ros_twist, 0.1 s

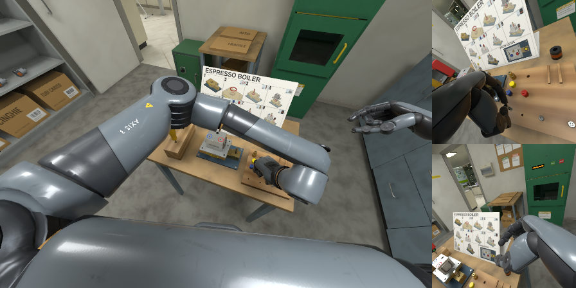R 431 -365 1128, 10 76 -65, 99 -13 0, 8, tips 17 29 123, 25 63 125, 6 44 75, -13 40 66. L 344 -153 916, -1 0 -100, -91 -42 1, 0, tips 17 -33 108, 24 -53 109, 6 -44 66, -13 -41 58. Base. Head 5 56. Camera 121 6 1435, 56 5 -83, 9 -100 0

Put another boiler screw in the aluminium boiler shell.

right_twist: {linear: {x: 0.000, y: 0.000, z: 0.000}, angular: {x: 0.00, y: 0.00, z: 0.00}}
right_gripper: {position: 0.008}
right_thumb: {thumb_x: 0.000, thumb_y: 0.000, thumb_z: 0.000}
right_index: {index_x: 0.000, index_y: 0.000, index_z: 0.000}
right_middle: {middle_x: 0.000, middle_y: 0.000, middle_z: 0.000}
right_ring: {ring_x: 0.000, ring_y: 0.000, ring_z: 0.000}
left_twist: {linear: {x: 0.029, y: 0.175, z: 0.151}, angular: {x: -0.01, y: -0.01, z: 0.11}}
left_gripper: {position: 0.000}
left_thumb: {thumb_x: 0.000, thumb_y: 0.000, thumb_z: 0.000}
left_index: {index_x: 0.000, index_y: 0.000, index_z: 0.000}
left_middle: {middle_x: 0.000, middle_y: 0.000, middle_z: 0.000}
left_ring: {ring_x: 0.000, ring_y: 0.000, ring_z: 0.000}
cmd_vel: {linear: {x: 0.000, y: 0.000}, angular: {z: 0.00}}
head: {pan: 0.00, tilt: 0.00}
